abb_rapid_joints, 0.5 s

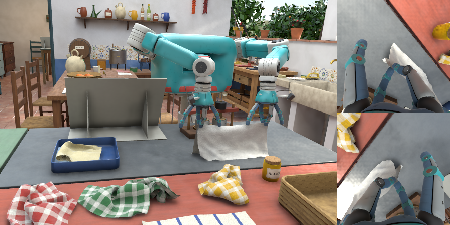R joints 93 41 -98 73 -76 70 52, 561 -190 130, 4 -1 -100, -100 8 -4, 0, tips 0 -3 122, 76 0 121, 0 6 123, -75 0 122. L joints 92 24 -89 57 -84 72 47, 589 75 132, 13 -3 -99, 99 -8 13, 0, tips 0 5 124, 75 0 122, 0 -8 124, -75 0 122. Torso joints 475. Base. Camera 1489 -644 452, -91 32 -26, 32 95 4
T_ROB_R: MoveAbsJ [93.2,41.2,-98.1,73.1,-76.2,69.6,51.9], vmax, fine, tool0;
T_ROB_R: g_MoveTo 0.0;
T_ROB_R: Set_thumb [0.0,-2.6,122.3];
T_ROB_R: Set_index [75.7,0.0,121.5];
T_ROB_R: Set_middle [0.0,6.3,123.0];
T_ROB_R: Set_ring [-75.5,0.0,121.5];
T_ROB_L: MoveAbsJ [91.7,23.7,-88.9,57.4,-84.0,72.3,46.8], vmax, fine, tool0;
T_ROB_L: g_MoveTo 0.0;
T_ROB_L: Set_thumb [0.0,5.0,124.3];
T_ROB_L: Set_index [75.4,0.0,122.0];
T_ROB_L: Set_middle [0.0,-7.6,124.1];
T_ROB_L: Set_ring [-75.1,0.0,121.9];
Set_torso [475.1];
Set_base [0.0,0.0,0.0];

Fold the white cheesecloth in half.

T_ROB_R: MoveAbsJ [96.2,41.7,-96.4,69.7,-74.8,73.1,49.0], vmax, fine, tool0;
T_ROB_R: g_MoveTo 0.5;
T_ROB_R: Set_thumb [0.0,24.4,98.3];
T_ROB_R: Set_index [75.4,0.0,121.6];
T_ROB_R: Set_middle [0.0,-31.9,83.5];
T_ROB_R: Set_ring [-75.6,0.0,121.4];
T_ROB_L: MoveAbsJ [95.3,23.9,-87.6,55.6,-83.8,73.4,45.8], vmax, fine, tool0;
T_ROB_L: Set_thumb [0.0,-27.6,96.4];
T_ROB_L: Set_index [75.3,0.0,121.4];
T_ROB_L: Set_middle [0.0,33.4,82.3];
T_ROB_L: Set_ring [-75.3,0.0,121.3];
